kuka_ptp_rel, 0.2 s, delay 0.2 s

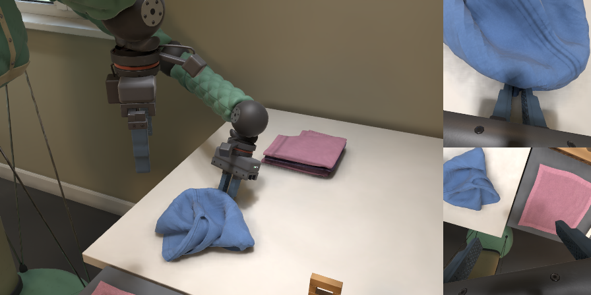R joints -51 140 35 124 -77 53 -137, 631 -225 309, -1 0 -100, 38 -93 0, 110. L joints 39 34 -59 97 72 -81 -68, 684 65 15, -19 -38 -91, -89 46 0, 15. Torso joints 780. Base. Camera 903 -763 622, -23 85 -47, 96 26 0

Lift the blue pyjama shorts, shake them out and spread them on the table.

L: PTP_REL {A1 0.06, A2 -0.03, A3 -0.06, A4 -0.02, A5 -0.01, A6 -0.16, A7 0.08}
L: GRIP(7.0)
